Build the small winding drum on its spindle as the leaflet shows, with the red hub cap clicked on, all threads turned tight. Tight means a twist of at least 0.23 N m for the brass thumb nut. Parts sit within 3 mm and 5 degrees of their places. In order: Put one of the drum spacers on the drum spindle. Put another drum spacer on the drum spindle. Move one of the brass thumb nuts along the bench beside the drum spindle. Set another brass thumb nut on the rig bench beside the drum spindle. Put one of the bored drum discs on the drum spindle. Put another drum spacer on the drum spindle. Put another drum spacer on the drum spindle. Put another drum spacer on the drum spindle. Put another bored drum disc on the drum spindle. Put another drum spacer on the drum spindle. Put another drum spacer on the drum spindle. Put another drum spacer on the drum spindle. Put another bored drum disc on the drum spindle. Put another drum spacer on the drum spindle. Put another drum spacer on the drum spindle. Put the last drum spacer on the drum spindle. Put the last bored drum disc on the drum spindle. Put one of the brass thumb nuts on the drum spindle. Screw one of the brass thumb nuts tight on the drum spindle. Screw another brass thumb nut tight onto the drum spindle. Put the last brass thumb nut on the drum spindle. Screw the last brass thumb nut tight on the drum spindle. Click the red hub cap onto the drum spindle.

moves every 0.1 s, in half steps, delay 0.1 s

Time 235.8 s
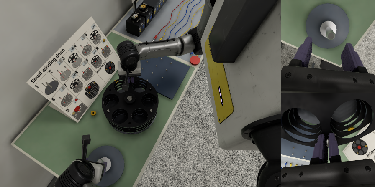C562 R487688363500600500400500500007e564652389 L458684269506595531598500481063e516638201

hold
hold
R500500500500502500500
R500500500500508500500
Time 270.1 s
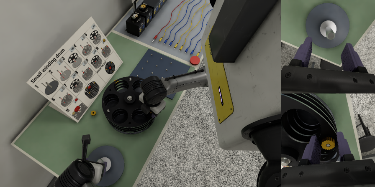C562 R510688323500600500572500431036e585650355 L458684269506595530598500481063e516638201

R495454509500496500506
R483452520500490500500e480508504
R466464548500476500500
R448482580500460500500
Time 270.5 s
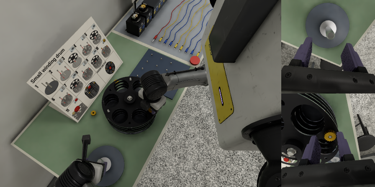C562 R509680325500600500575500433036e583651355 L458684269506595530598499481063e516638201

R432494604500448500500
R424498615500444500500
R423498614501442498500
R423498614500442500500e426488609
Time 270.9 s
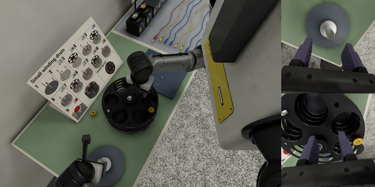C562 R497677344500600499592500461042e570654373 L457684269506595530598500481063e516638201

R423496614500442500500e434478605
R424498615500440500500e438468604
R424512608500442500500e441464595
R426536596499448502500
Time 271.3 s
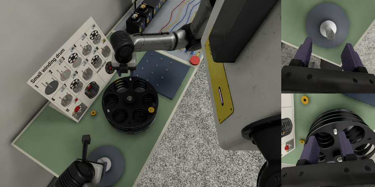C562 R481677367501600500600499502042e555650395 L458684269506595530598500481063e516638201

R440566565499458502500
R458594527500474500500
R476610497500486500500
R488612486e490516465
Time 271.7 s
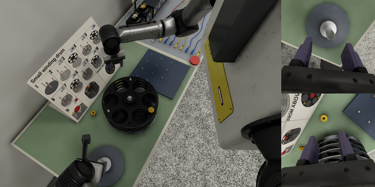C562 R469686382501600499595500531042e546645406 L457684269506595530598500481063e516638201

R496596486501498503500e496516465
R501576490e496514472
R502548492
R502522494
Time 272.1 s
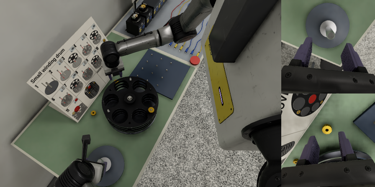C562 R466708380501600500594500535042e544648400 L458684269506595530598500481063e516638201

R501506496500500500500
hold
R500500500
R498510499
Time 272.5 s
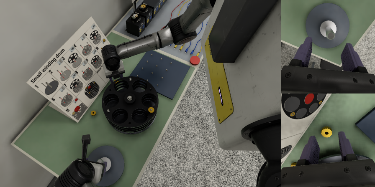C562 R467711380500600500594500535042e544648399 L458684269506595530598500481063e516638201

R497532497500498500500
R495548494
R499550496
R500536500
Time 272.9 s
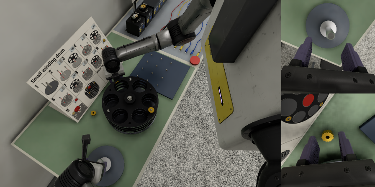C562 R466716379501600500594500535042e542649397 L457684269506595530598500481063e516638201

hold
hold
R500500500
R500500500499500502460
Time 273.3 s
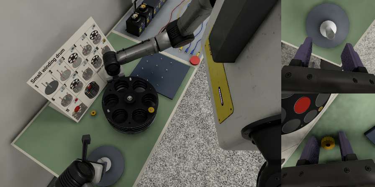C562 R466722379500600500593500536042e541649396 L458684269506595530598500481063e516638201

R500500500500500500460
R500500500500500500460
R500500500500500500460
hold
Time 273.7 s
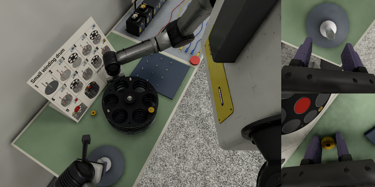C562 R466722379500600500593500536027e541649396 L457684269506595530598500481063e516638201

R500500500
hold
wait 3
R500476500
R501450498500496500500
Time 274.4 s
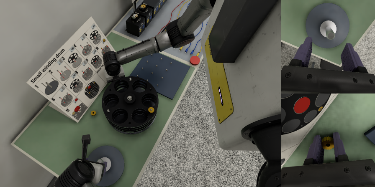C562 R466722379500600500593500536023e541649396 L458684269506595530598500481063e516638201

R505418497502486501500e516490528
R513398493500472500500e517484539
R519384487500460500500e512478548
R524382482501452498500e506472554
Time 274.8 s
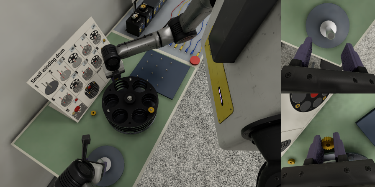C562 R466710378499600500591500541023e544647401 L457684269506595530598500481063e516638201

R541394471501444498500e507472550
R559412458499438497500
R576442444499440497500
R581470441499446497500
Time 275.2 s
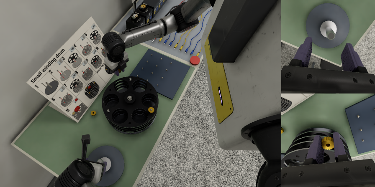C562 R475685372499600500567500574023e547641412 L457684269506595530598500481063e516638201

R568492450500460500500
R546502466500474500500
R522504482
R508500494498496499500
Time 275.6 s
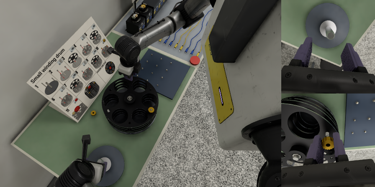C562 R488681363499600500543500590023e551639415 L458684269506595530598499481063e516638201

Re506504495
R500500500
hold
R497502501
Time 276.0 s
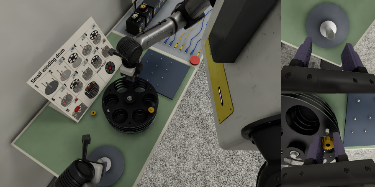C562 R489681362500600499541501591023e552640415 L458684269506595530598499481063e516638201

R492508504
R487512507
R491510503
R496504501
